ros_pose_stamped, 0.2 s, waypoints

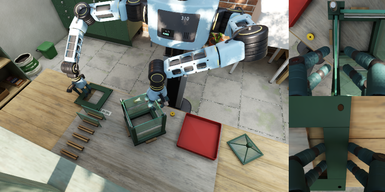R 415 -495 23, 0 0 -100, -4 -100 0, 32, tips 18 -24 130, 19 23 130, -19 23 130, -19 -24 131. L 448 5 179, 0 0 -100, 68 -73 0, 23, tips 19 19 131, 19 -19 131, -19 -19 131, -19 19 131. Camera 846 125 810, -54 -25 -80, -35 93 -5
right_pose: {position: {x: 0.4150, y: -0.4951, z: 0.0227}, orientation: {x: -1.000, y: 0.020, z: 0.000, w: 0.002}}
right_gripper: {position: 0.0316}
right_thumb: {thumb_x: 0.0180, thumb_y: -0.0243, thumb_z: 0.1302}
right_index: {index_x: 0.0186, index_y: 0.0235, index_z: 0.1302}
right_middle: {middle_x: -0.0186, middle_y: 0.0234, middle_z: 0.1305}
right_ring: {ring_x: -0.0186, ring_y: -0.0244, ring_z: 0.1308}
left_pose: {position: {x: 0.4479, y: 0.0048, z: 0.1787}, orientation: {x: -0.931, y: -0.366, z: 0.001, w: 0.001}}
left_gripper: {position: 0.0225}
left_thumb: {thumb_x: 0.0189, thumb_y: 0.0194, thumb_z: 0.1308}
left_index: {index_x: 0.0186, index_y: -0.0194, index_z: 0.1309}
left_middle: {middle_x: -0.0186, middle_y: -0.0189, middle_z: 0.1309}
left_ring: {ring_x: -0.0186, ring_y: 0.0189, ring_z: 0.1312}

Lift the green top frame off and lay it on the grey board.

right_pose: {position: {x: 0.4141, y: -0.4948, z: 0.0165}, orientation: {x: -1.000, y: 0.020, z: -0.002, w: 0.005}}
right_gripper: {position: 0.0167}
right_thumb: {thumb_x: 0.0181, thumb_y: -0.0049, thumb_z: 0.1230}
right_index: {index_x: 0.0186, index_y: -0.0053, index_z: 0.1179}
right_middle: {middle_x: -0.0186, middle_y: -0.0046, middle_z: 0.1185}
right_ring: {ring_x: -0.0186, ring_y: 0.0043, ring_z: 0.1186}
left_pose: {position: {x: 0.4475, y: 0.0050, z: 0.1790}, orientation: {x: -0.931, y: -0.366, z: 0.001, w: 0.001}}
left_gripper: {position: 0.0227}
left_thumb: {thumb_x: 0.0185, thumb_y: 0.0195, thumb_z: 0.1308}
left_index: {index_x: 0.0186, index_y: -0.0193, index_z: 0.1314}
left_middle: {middle_x: -0.0186, middle_y: -0.0191, middle_z: 0.1313}
left_ring: {ring_x: -0.0186, ring_y: 0.0192, ring_z: 0.1312}
